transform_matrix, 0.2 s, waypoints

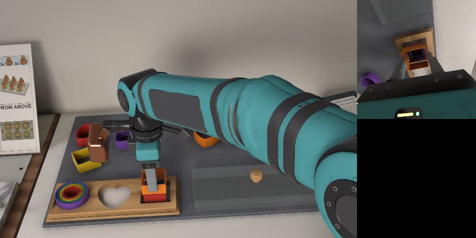R 563 213 76, 0 0 -100, -99 13 0, 53. Camera -168 233 734, 82 -10 -57, -16 -99 -6
matrix: -0.133 -0.991 -0.003 0.563 -0.991 0.133 -0.001 0.213 0.002 0.002 -1.000 0.076; gripper: 0.053

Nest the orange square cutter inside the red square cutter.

matrix: -0.133 -0.991 -0.003 0.563 -0.991 0.133 -0.001 0.213 0.002 0.003 -1.000 0.073; gripper: 0.044
